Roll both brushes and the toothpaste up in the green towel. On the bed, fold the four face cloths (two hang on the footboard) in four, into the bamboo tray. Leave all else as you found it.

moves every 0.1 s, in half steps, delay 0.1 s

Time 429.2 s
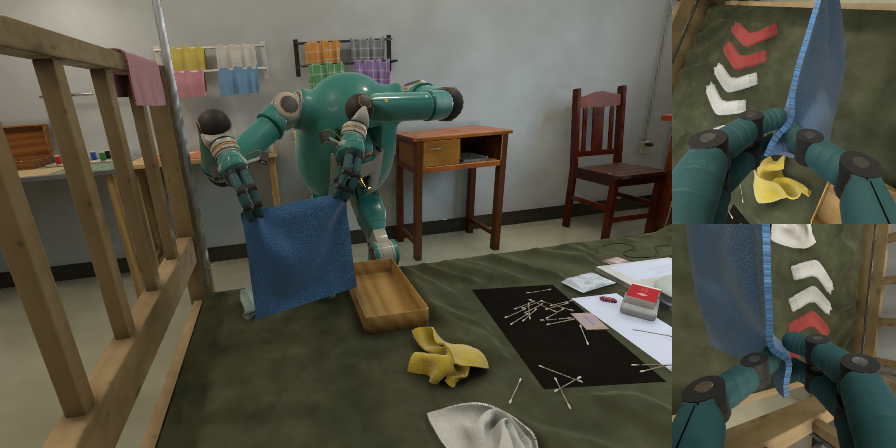C518 R453550440538575446526435428000t500491647i512507648m488506648e411542534 L498549461478575438447545572000t500506646i512494647m488492648e573507537

R487492494495502505500 L485502496500486502500
R493496497 L493502497500492502500
hold
hold
hold
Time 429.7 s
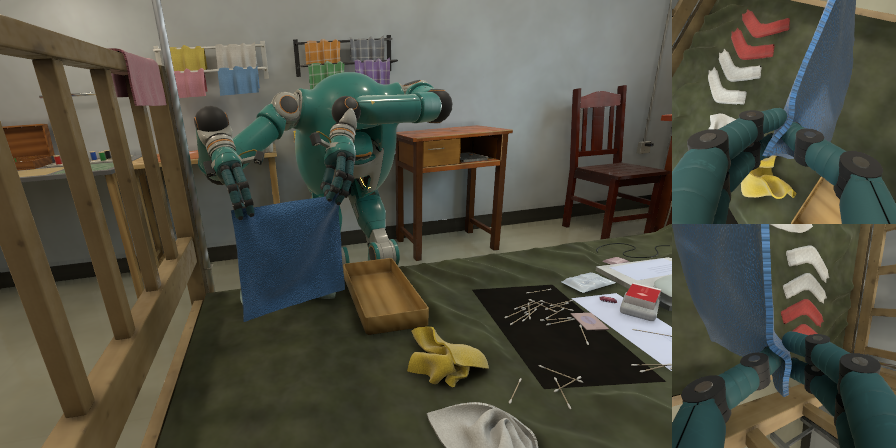C518 R451549439535574443527434430000t500491647i512507648m488506648e410542534 L495549460482575436440543567000t500506646i512494647m488492648e569507537

hold
hold
hold
L502500500
hold
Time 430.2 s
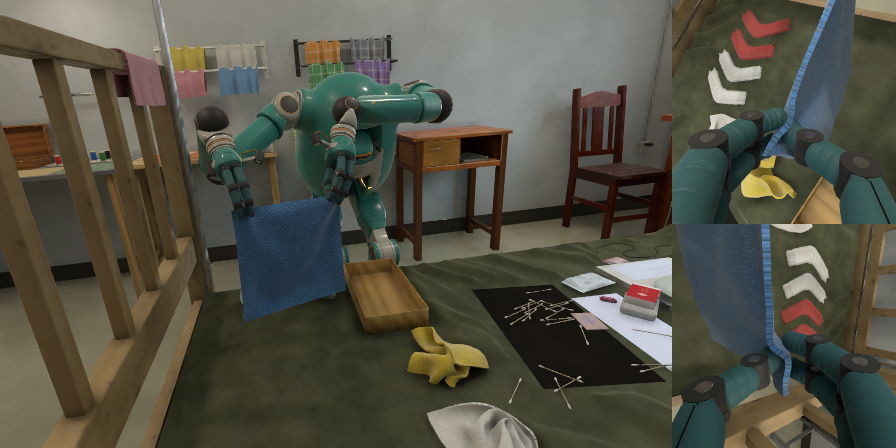C518 R451549439535574443527434430000t500491647i512507648m488506648e410542534 L495549460482575436440543567000t500506646i512494647m488492648e570507537

hold
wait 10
R500502498 L500502502502500500500
R500512498e500510500 L500512502e496532501
R500526500e496522501 L500528500e494568501
R498542500e492532501 L502544500e492590501
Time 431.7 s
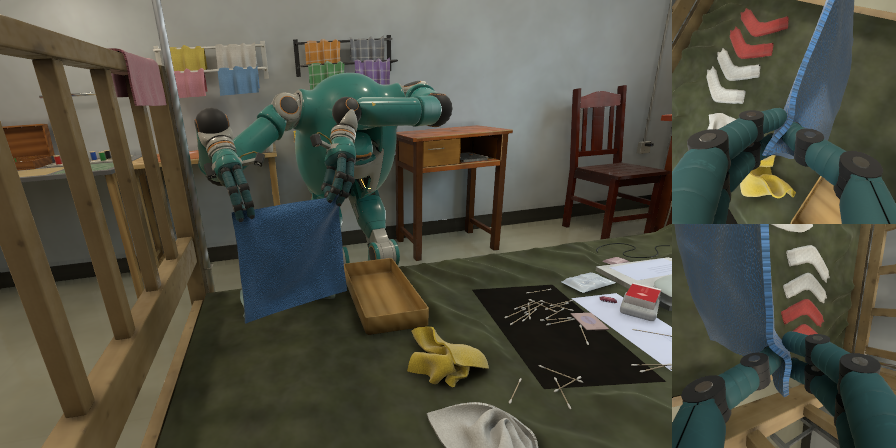C518 R451552439535574443527434430000t500491647i512507648m488506648e410544534 L495552460482575437440542568000t500506646i512494647m488492648e569514537

R498550500e492538501 L500550500e490594503
R500550500e492540501 L500550500e490586503
R500542500500500500500e494536499 L500544500e492572501
R500540500e493536497 L502542500e492566501
R498538500e493536497 L500540500500500500500e490566499
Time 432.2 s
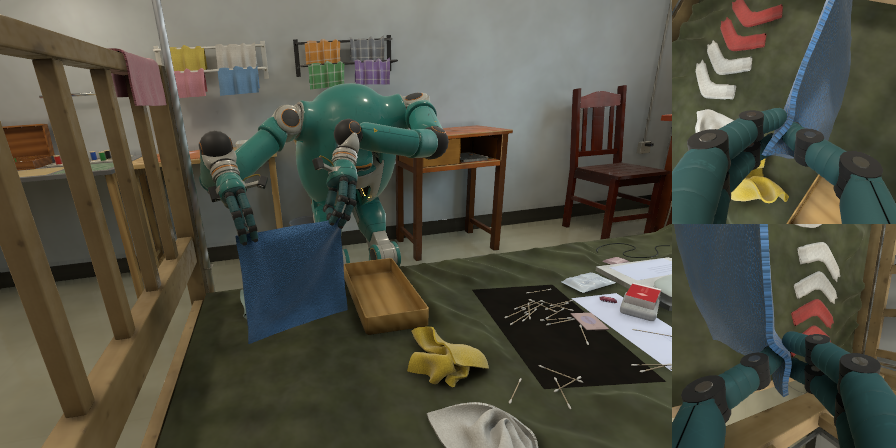C518 R451565439535575443527434430000t500491647i512507648m488506648e408555535 L495565460482575437440542568000t500506646i512494647m488492648e567536537

R498540500e493538497 L500540500e490566499
R500540498e493538497 L500538500e490566499
R500538498e493536495 L500538500e490564499
R500536500e493536495 L500540500e488566500
R500536500e492536497 L500538500e486568500
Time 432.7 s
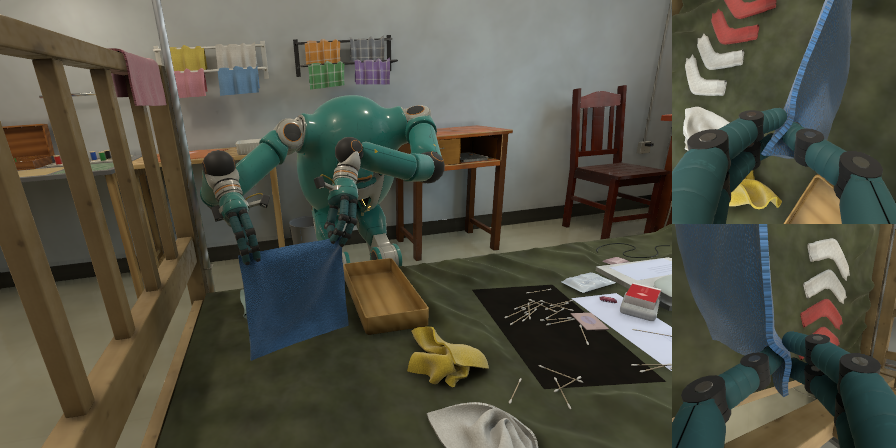C518 R451576439535575443527434430000t500491647i512507648m488506648e406565534 L495576460482575437440542568000t500506646i512494647m488492648e565554537

R500538500e490536497 L500538502e482572503
R498530500e489534496 L500530502500500498500e480570503
R498516500e489526494 L500518500e476560501
R500502500498500500500e491508495 L502504500e479536505
R500496500
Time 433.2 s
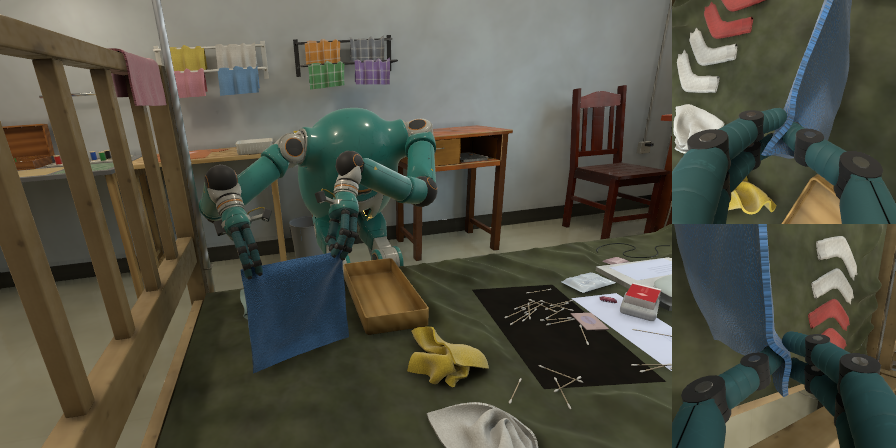C518 R451582439535574443527434430000t500491647i512507648m488506648e403572533 L495582460482576437440543568000t500506646i512494647m488492648e559570538

L500498502
hold
hold
hold
hold
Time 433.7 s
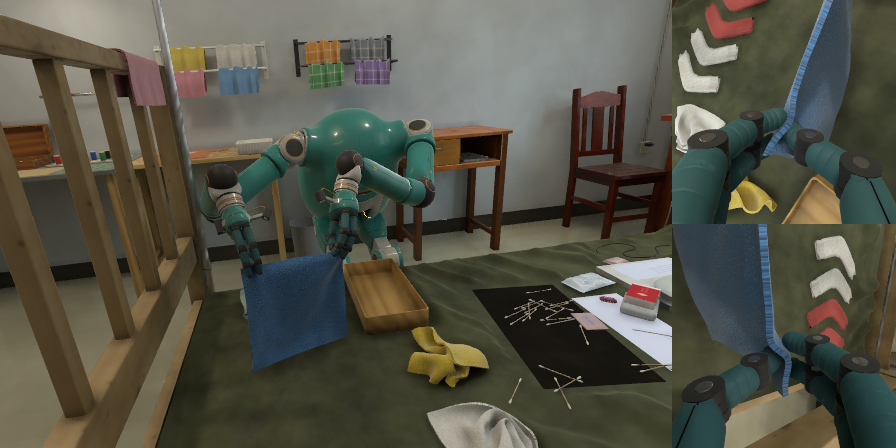C518 R451581439535574443527433430000t500491647i512507648m488506648e403572533 L495582460482575437440543568000t500506646i512494647m488492648e559570538

hold
hold
hold
hold
hold
hold
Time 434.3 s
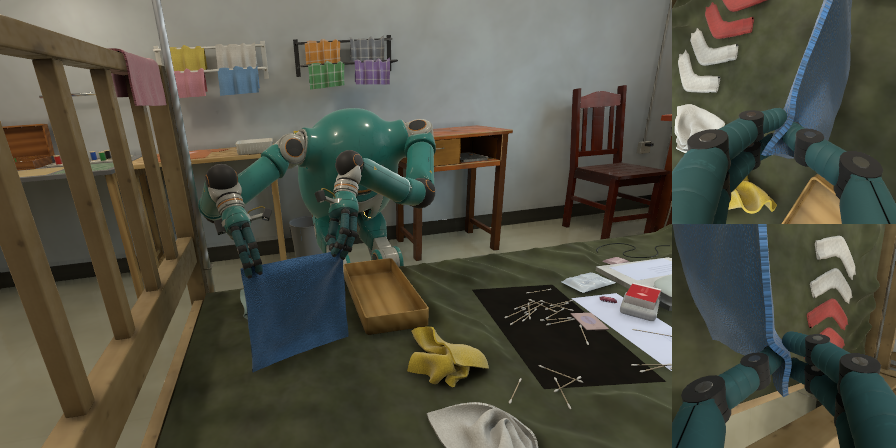C518 R451581439535574443527434430000t500491647i512507648m488506648e403572533 L495582460482575437440543568000t500506646i512494647m488492648e559570538

hold
hold
hold
hold
hold
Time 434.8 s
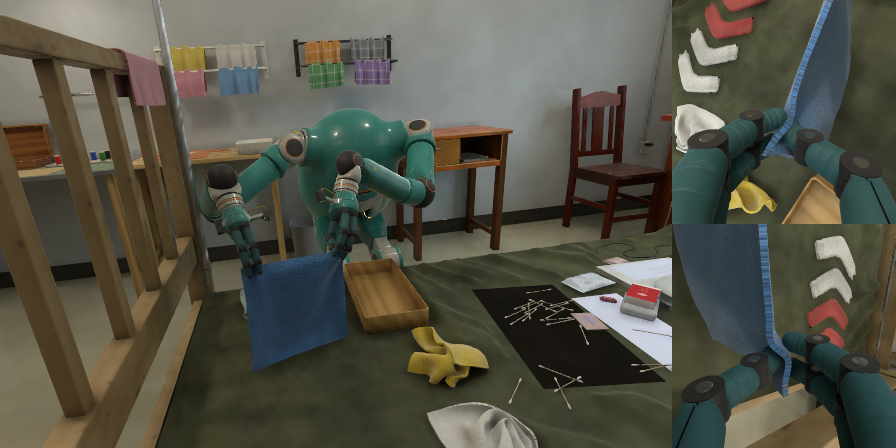C518 R451582439535574443527434430000t500491647i512507648m488506648e403572533 L495582460482575437440543568000t500506646i512494647m488492648e559570538

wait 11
Re521522495
R498500500e543544490
Re555550486
Re558546485
R500502500e562540485
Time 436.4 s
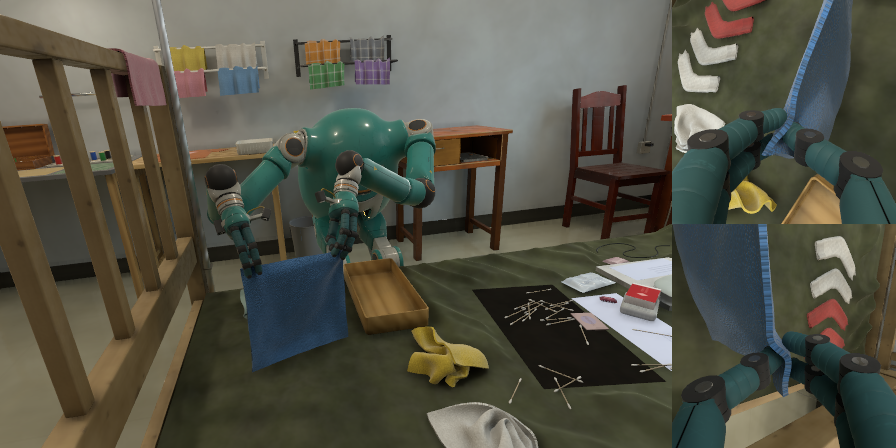C518 R451581439535574443527433430000t500491647i512507648m488506648e411579531 L495582460482575437440543568000t500506646i512494647m488492648e559570538

Re564534485
R500502500502500500500e566530482
Re558522483
hold
hold
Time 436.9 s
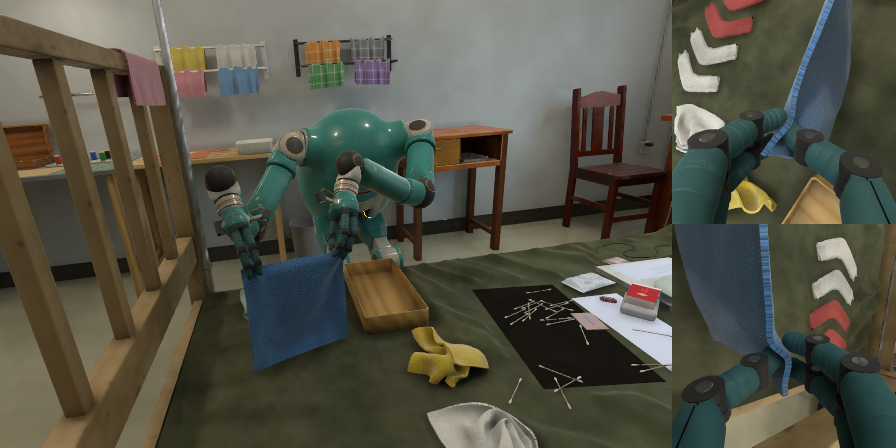C518 R451581439535574443527433430000t500491647i512507648m488506648e428589527 L495582460482575437440543568000t500506646i512494647m488492648e559570538

hold
hold
hold
R497506507 L499506504
R494512513498500502500 L496512511
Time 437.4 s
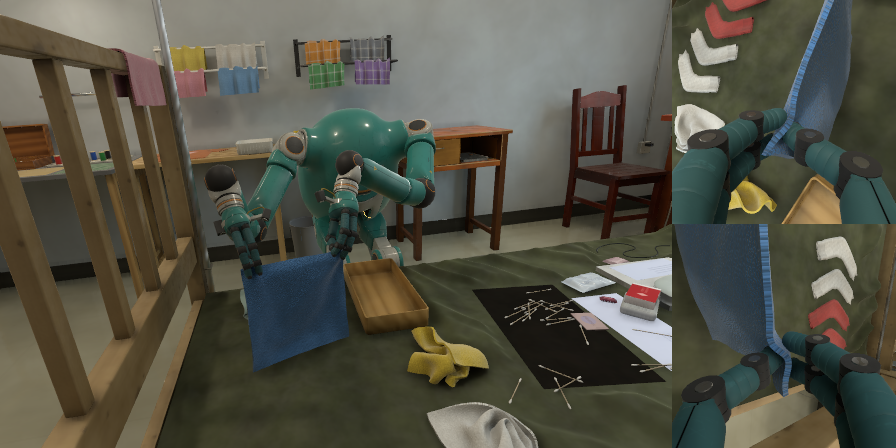C518 R451582439535574443527434430000t500491647i512507648m488506648e428588527 L495582460482575437440543568000t500506646i512494647m488492648e559570538

R491522520 L491520520
R487528524498500502500 L488528526
R486530528499500504500 L488532528
R486530528 L488530528
R486530526500500502500 L488530528
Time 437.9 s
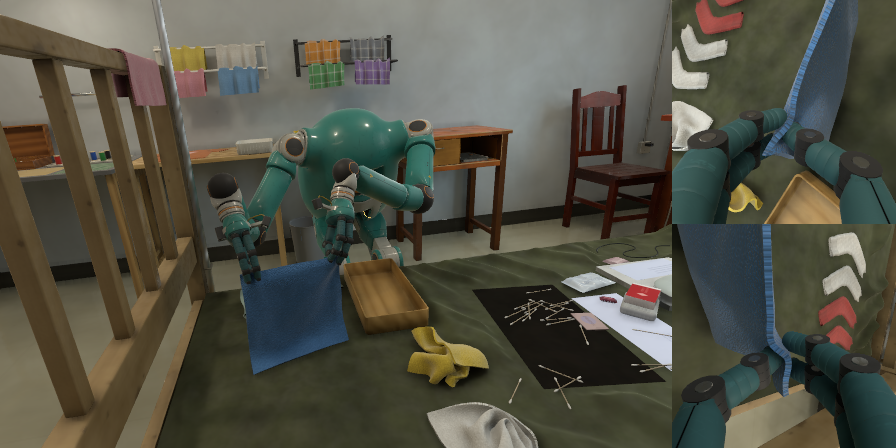C518 R448589446533574442529433431000t500491647i512507648m488506648e425595536 L492589467482575437440543568000t500506646i512494647m488492648e558577542

R486532526500500502500 L488530528
R488532528e499524533 L488532528
R488532528500500502500 L488532528500500498500
R486530526501500504500 L486530528
R486530526 L486530528
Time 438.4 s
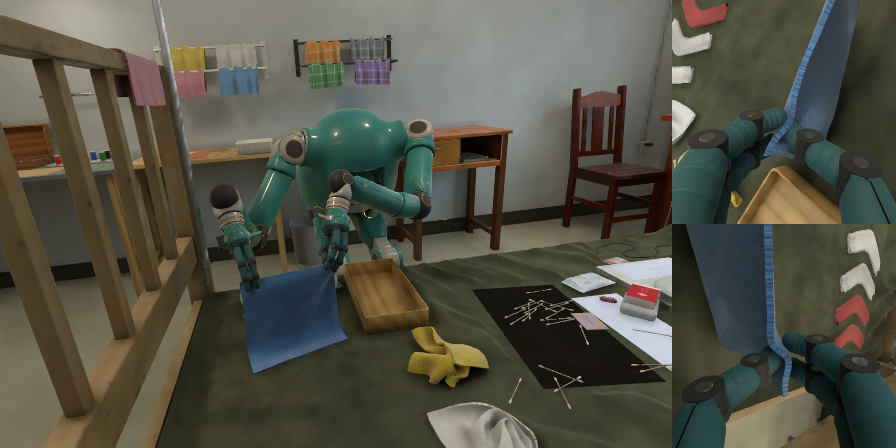C518 R445597453532575442530434431000t500491647i512507648m488506648e424600543 L489597474483575436441544568000t500506646i512494647m488492648e558582546

R486532526500500502500 L488532526
R486532528 L488532526502500498500
R488532528500500502500 L488530528e498512512
R488530526 L488532528e500514512
R486530526500500502500 L490532528
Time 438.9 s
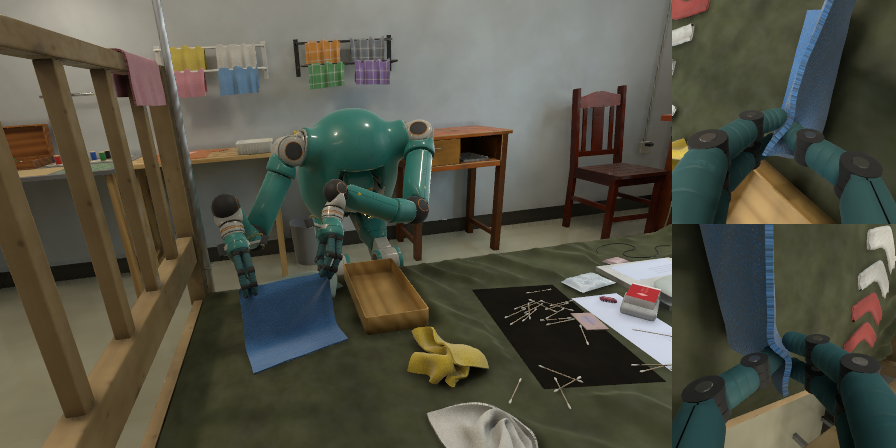C518 R441606461530575442531434431000t500491647i512507648m488506648e422606555 L485606482483576437441544568000t500506646i512494647m488492648e557588550

R486532526 L488532528
R486532526500500502500 L488530528502500498500
R486532526 L488532528
R486532526501500504500 L488532526
R488530526 L488532526
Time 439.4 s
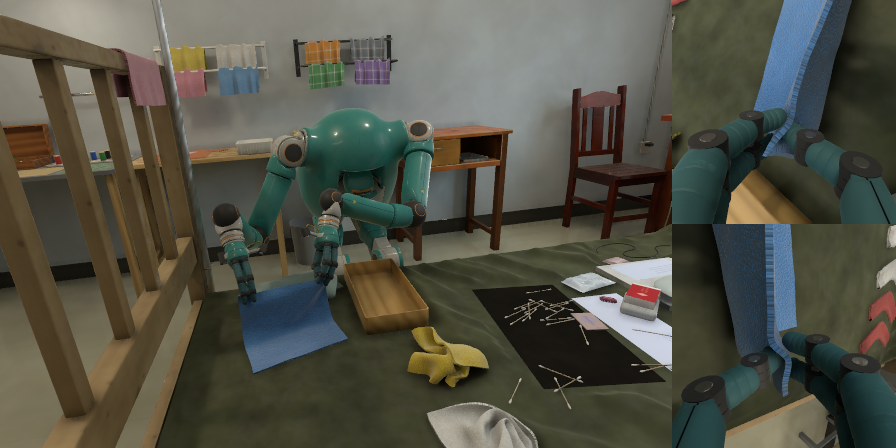C518 R437614467529576442532435431000t500491647i512507648m488506648e421609563 L482614489484576437441544568000t500506646i512494647m488492648e556592554

R489530524e507512531 L490530526
R489526522 L491526522
R492520515500500502500 L492518515500500498500
R494514511 L496512511
R497506505 L499506506
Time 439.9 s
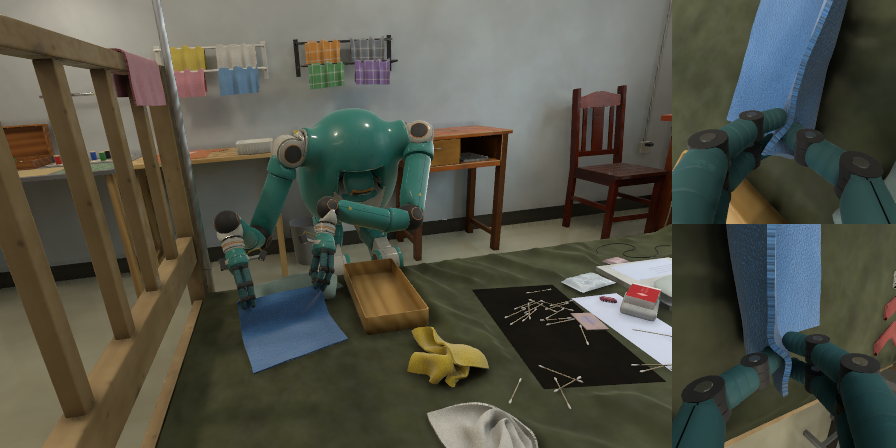C518 R435621473528577442533436431000t500491647i512507648m488506648e421611572 L479621494485576437442544568000t500506646i512494647m488492648e554596559

hold
hold
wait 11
R499494492502498502500 L501496494502498500500
R498490484507498503500 L500492486504498501500e496486486
R500486472511496504500 L499488476505498503500
